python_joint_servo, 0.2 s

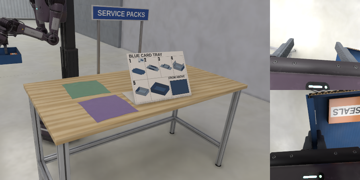R joints -7 1 -13 110 -2 -102 -157, 401 -143 74, 0 0 -100, 14 99 0, 9. L joints 7 -3 -5 108 45 -84 -41, 551 239 174, 50 0 -87, 0 -100 0, 109. Torso joints 845. Base. Camera 820 1966 533, -64 -68 -37, -74 67 7
right.servo_j([-0.125, 0.019, -0.228, 1.913, -0.041, -1.788, -2.733])
right.gripper.move(0.009)
left.servo_j([0.119, -0.046, -0.086, 1.893, 0.785, -1.458, -0.724])
left.gripper.move(0.109)
torso.move(0.845)
base.move(0.000, 0.000, 0.000)

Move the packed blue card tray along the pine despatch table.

right.servo_j([-0.130, 0.006, -0.215, 1.917, -0.041, -1.787, -2.748])
right.gripper.move(0.000)
left.servo_j([0.118, -0.045, -0.087, 1.895, 0.786, -1.459, -0.723])
base.move(0.051, -0.004, 0.013)
